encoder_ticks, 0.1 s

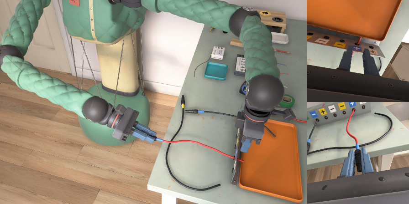R joints 74 -10 -85 69 -76 26 -34, 703 573 37, -6 93 -36, 100 6 0, 14. L joints 79 81 -70 75 86 -98 87, 688 867 108, 0 -1 -100, 100 6 0, 24. Torso joints 519. Camera 1258 791 761, -68 -26 -69, -35 94 -1
2886,1932,1076,2838,1183,2347,1656,14,2948,2966,1253,2904,3025,929,3042,24,519

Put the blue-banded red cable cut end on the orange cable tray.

2886,1932,1076,2839,1183,2347,1656,0,2946,2965,1254,2893,3020,930,3032,24,519
